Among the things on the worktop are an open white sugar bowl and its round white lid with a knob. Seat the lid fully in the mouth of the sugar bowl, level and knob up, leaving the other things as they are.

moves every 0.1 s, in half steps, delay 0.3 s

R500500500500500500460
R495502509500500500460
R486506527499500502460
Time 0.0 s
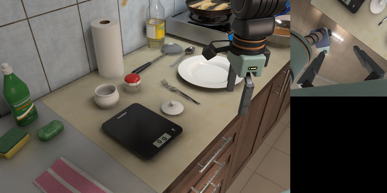C538 R551597366500600500496500600080e561460312

R474510552501500504500
R460516579501500504500
R451520599500500506465
R445524610500500506500
R443528615500500506500
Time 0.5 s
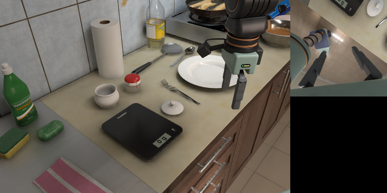C538 R547598374498600500496500600046e560463318

R444532614502500507500
R440540612502500507500
R441548608502500507500
R441562602502500507500
R446574591502500507500
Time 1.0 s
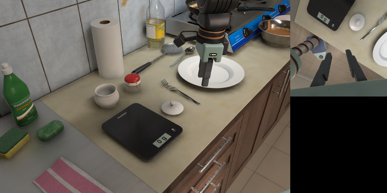C538 R534605400493600499496500600036e557478336

R454584573502500507500
R464586553500500506500
R474576531500500506500
R484560515
R492540505503500503500
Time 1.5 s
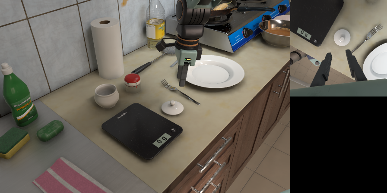C538 R523620418489599499496501600036e553495350

R497522501
hold
R500502500
hold
hold
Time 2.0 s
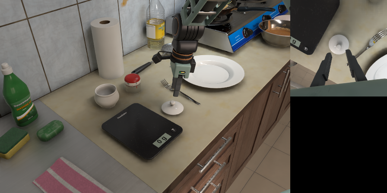C538 R520631421486599499496500600036e552507356

hold
R498514499
R496532499
R494548500
R494552500
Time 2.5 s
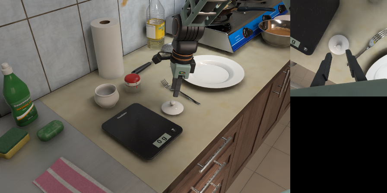C538 R520632421486599500496500600036e551507356

R494546500
R494540498
R496528501
R498520499
R498510499
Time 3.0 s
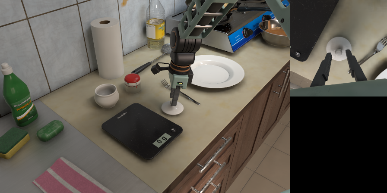C538 R519642421486599500496500600036e550515359

hold
hold
hold
R502500501500500500464
hold
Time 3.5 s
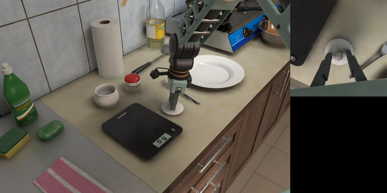C538 R518645421486599500496500600036e549517360

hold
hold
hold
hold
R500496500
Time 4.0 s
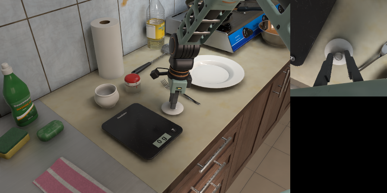C538 R518645421486599500496500600019e549517360

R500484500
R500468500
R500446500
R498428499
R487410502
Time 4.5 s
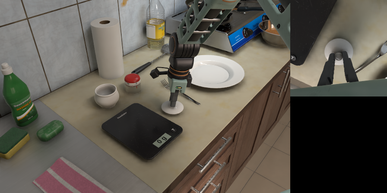C538 R518644421486599500496500600018e549516360

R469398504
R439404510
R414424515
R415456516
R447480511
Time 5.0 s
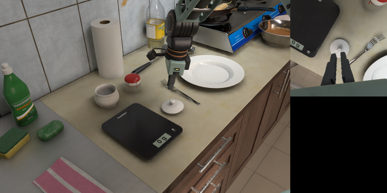C538 R515626421486599500496499600000e549505355

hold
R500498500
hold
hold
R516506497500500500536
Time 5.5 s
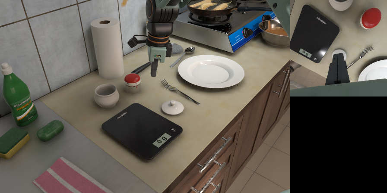C538 R502618424486599500496500600000e541504353

R534512495
R558524493
R572532490
R576544490
R568552489
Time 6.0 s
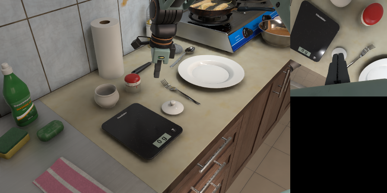C538 R506619423486599500496500600007e543503353

R543562492
R518568496
R501568498
R494560498
R494548500
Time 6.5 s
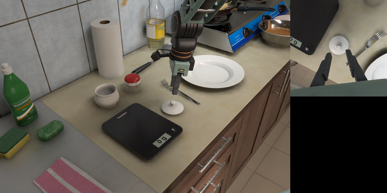C538 R520631421486599500496500600036e551506356

R494540498
R496528501
R498522499
hold
hold
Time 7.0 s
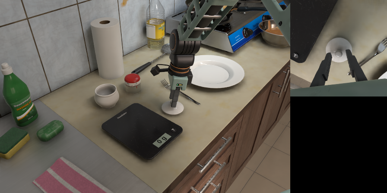C538 R518644421486599499496500600036e550516360

hold
R500500500500500500464
hold
hold
hold
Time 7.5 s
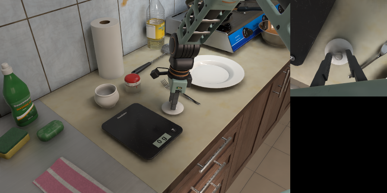C538 R518645421486599500496500600036e549517360

hold
hold
hold
hold
hold
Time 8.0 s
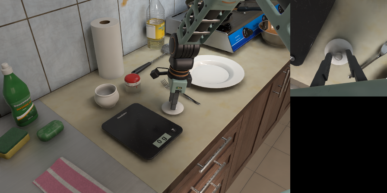C538 R518645421486599500496500600036e549517360

hold
R501496498
R501484498
R500470500
R500446500
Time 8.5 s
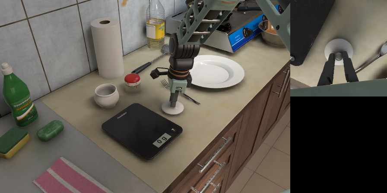C538 R518645421486599500496500600018e549517360

R497426501
R486406503
R469398504
R439404510
R414422515
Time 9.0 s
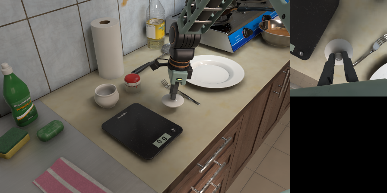C538 R518635421486599500496500600018e550511358

R391452518
R380476520
R375492520
R373496522
R375500522
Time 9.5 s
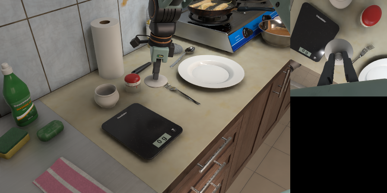C538 R498617424487599499496500600018e539505353

R377502521
R391504520
R407506515
R429510513
R450514507
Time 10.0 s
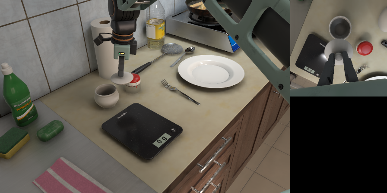C538 R473617429487599499496500600018e525517354

R473514505
R490512503
R499508502
hold
R501502498
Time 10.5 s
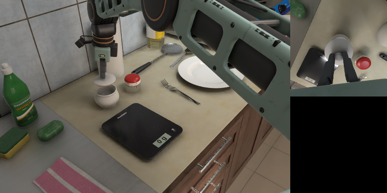C538 R460620431487599500496500600018e515532354

R501500498
hold
hold
R499514502
R499530504
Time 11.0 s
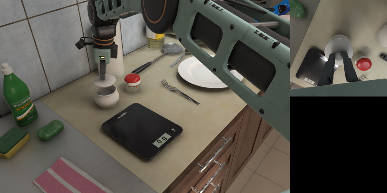C538 R460621431486599500496500600018e515533354

R499536504
R497530501
R500522500
R501518498
R500516500
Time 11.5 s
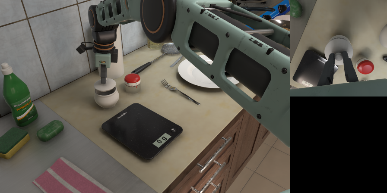C538 R459627431487599499496500600018e514538355

R500514500
R500512500
R500508500
R500504500
R501504498
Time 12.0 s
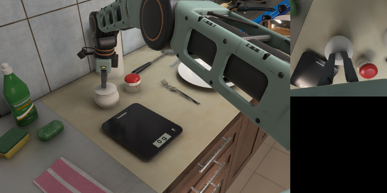C538 R459631431486599500496500600018e513541355

hold
hold
R500500500500500500500
hold
hold
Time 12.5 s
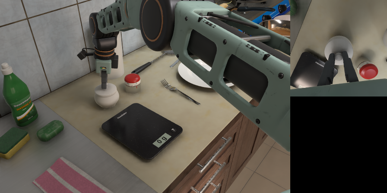C538 R459631431487599500496499600018e513541355

hold
hold
hold
hold
hold
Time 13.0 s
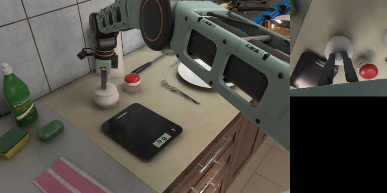C538 R459631431487599500496499600018e513541355

R500498500500500500512
hold
hold
hold
hold
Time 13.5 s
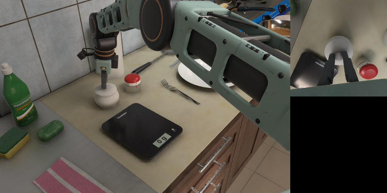C538 R459631431487599500496499600018e513541355

hold
hold
R503488499
R507468498497500501540
R513436494497500501540
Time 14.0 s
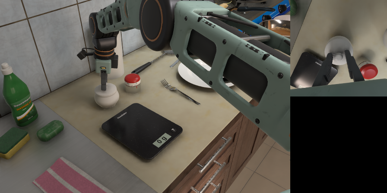C538 R459631431487599500496499600030e513541355

R517410487499500502540
R519394477500500500540
R522396463500500500540
R519414460498500499538
R515434465
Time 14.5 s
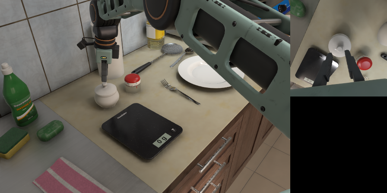C538 R461619430486599500496500600033e515531354

R509460476
R505480487
hold
hold
hold
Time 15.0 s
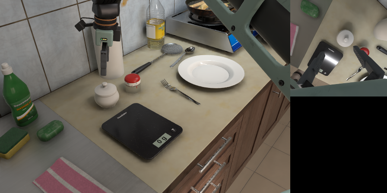C538 R465603423486599499496500600080e520510349

hold
hold
hold
hold
hold
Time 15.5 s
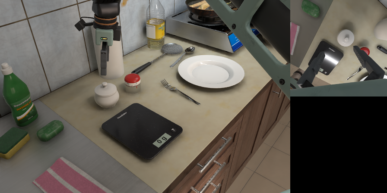C538 R465603423486599499496500600080e520509349

hold
hold
hold
hold
hold
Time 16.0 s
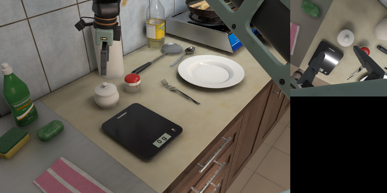C538 R465603423486599499496500600080e520509349

hold
hold
hold
hold
hold
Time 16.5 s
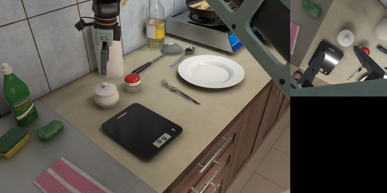C538 R465603423486599499496500600080e520509349

hold
hold
hold
hold
hold
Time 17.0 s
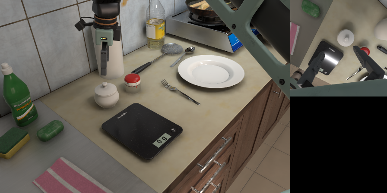C538 R465603423486599499496500600080e520509349

done
